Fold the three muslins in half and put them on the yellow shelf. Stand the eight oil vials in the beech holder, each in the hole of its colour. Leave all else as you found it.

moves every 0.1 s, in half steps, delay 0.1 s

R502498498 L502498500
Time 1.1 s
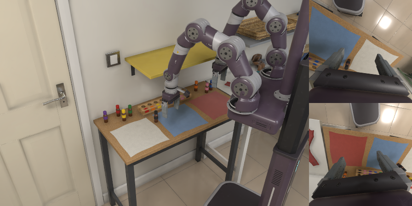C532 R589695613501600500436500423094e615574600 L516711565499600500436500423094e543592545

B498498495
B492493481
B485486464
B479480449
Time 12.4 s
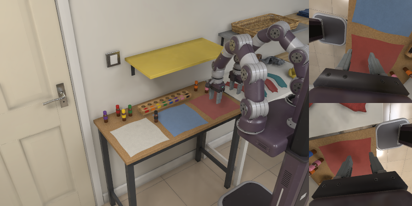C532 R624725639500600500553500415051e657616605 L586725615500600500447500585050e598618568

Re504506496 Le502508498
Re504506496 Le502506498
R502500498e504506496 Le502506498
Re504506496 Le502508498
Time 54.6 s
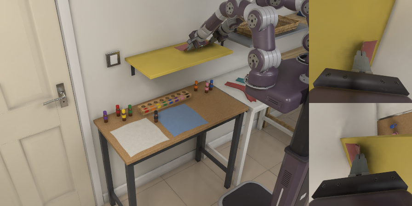C532 R588660682463573558539568438002e650577609 L549659659464574558461432562002e590577572

R506506492 L506504492
R504502494 L504504494
R502500496
hold
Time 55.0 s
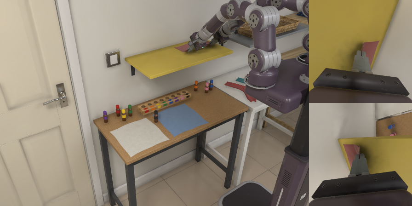C532 R588661681463573558539568438002e651578608 L550660658464574558461432562002e591577571

hold
hold
R502498498500500500515 L500498496500500502515
hold
hold
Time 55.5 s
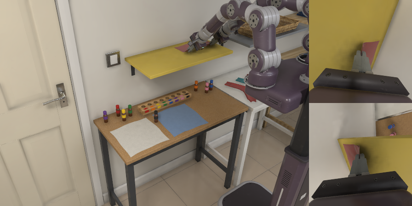C532 R588661681463573558539568438017e651578608 L549659658464573558461432562016e591577571

L504502496
R502498496
R504498494 L506502492500500500500
R509498490 L509502488
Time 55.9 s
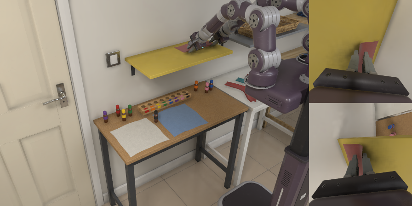C532 R588661681463573558539568438017e651578608 L549659657464573558461431562016e591578570

R511496485 L511500483
R513494479 L515498477500500500500
R515492477 L517496475
R515492477500500498505 L515494477498500500505
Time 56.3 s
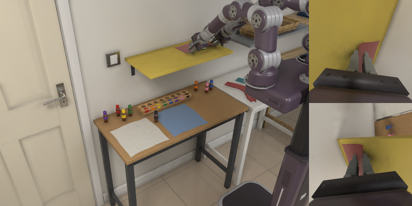C532 R591660677463573558539568438017e654577605 L552659653463572558461431561017e593578566

R515492479 L515492479
R513490481 L513490481
R513488481498500498500 L513488479498500500500
R513484479496500498500 L513484479496500498500
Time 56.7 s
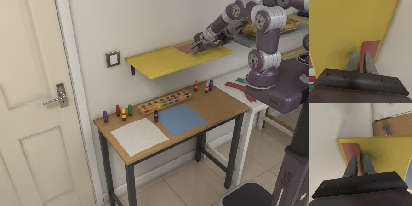C532 R594658673464574557540568438022e656574602 L555657649463573557461432562022e595575562

R513480479494500498500 L513480481494498496500
R513480483494500498504 L513480483494498496504
R511482487494500496500 L511482485494500498500
R509486488 L509486488496500498500
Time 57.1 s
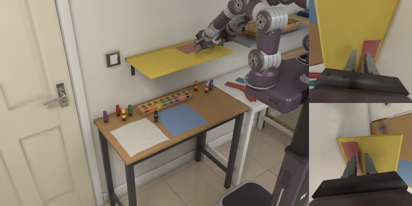C532 R596654669466577554541564435026e657567601 L557653646465576554459435564026e596568561

R505490490498500498500 L506490492498500498500
R504492494 L504492494
L502496496
R502498498
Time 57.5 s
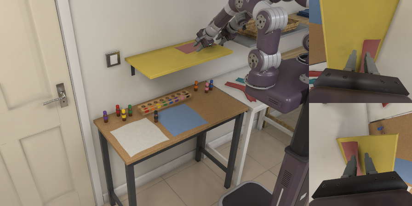C532 R597653668466577554541563435026e657565600 L558652645465577554459436565026e596566561

hold
hold
R504496494496500498505 L504496492496500498505
R511494487494500498507 L511494487494500496507
R519494479490500493500 L519490479490500493500
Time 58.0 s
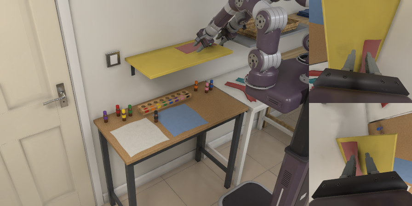C532 R597652667467579552542561433033e657563601 L558651644467579552458438566033e596564561

R528490471486500491508 L528488471486502491508
R536490462483500489500 L536488462483502489500
R540490456481500487508 L540488456479500487508
R542492454477500485500 L543490452477500485500
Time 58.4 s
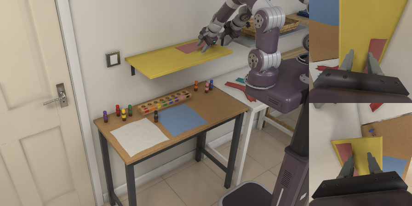C532 R604650660474587542546550427049e659554600 L565649636473587542454450573049e597555560

R542496454477500485506 L542494454477500483506
R541498452477500485500 L542498456475500483500
R538500454477500485505 L540500458475500485505
R538502456475500485500 L540500458477502485500
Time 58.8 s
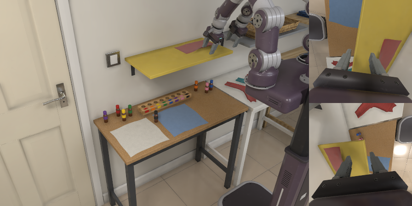C532 R613650650483595527550532420060e661549598 L573648627483595526449469580060e599552559

R536504458475500485505 L540502458477502483505
R536504458475500485500 L538502458477500483500
R534504460477500485504 L534504460477500485504
R530504465481500487500 L530504465479500487500
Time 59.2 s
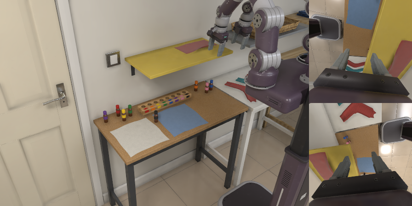C532 R620650641494599510552512416069e662548599 L581649618494599510447489584069e599551559

R526506471483498489500 L526504471483500489500
R519504481486500491500 L517504479488500493500
R511502489492500496500 L511502487492500496500
R504500492496500498500
